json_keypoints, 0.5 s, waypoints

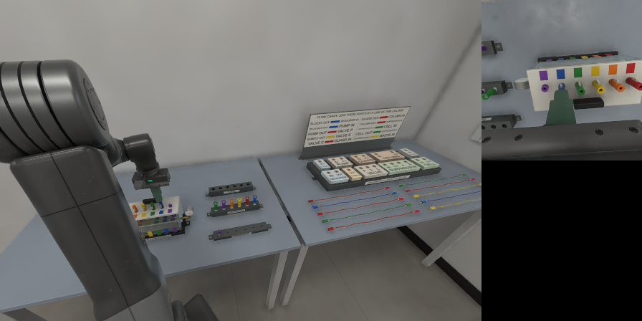R 469 -157 186, 0 0 -100, 50 87 0, 0. Base. Camera -103 -60 691, 62 -55 -56, -67 -74 0
{"arm": {"points": [469.0, -157.4, 305.5, 463.8, -165.6, 185.5, 473.8, -148.2, 185.6]}, "base": [0.0, 0.0, 0.000]}

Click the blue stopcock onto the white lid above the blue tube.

{"arm": {"points": [468.6, -157.5, 291.4, 463.6, -165.8, 171.4, 473.5, -148.5, 171.4]}}
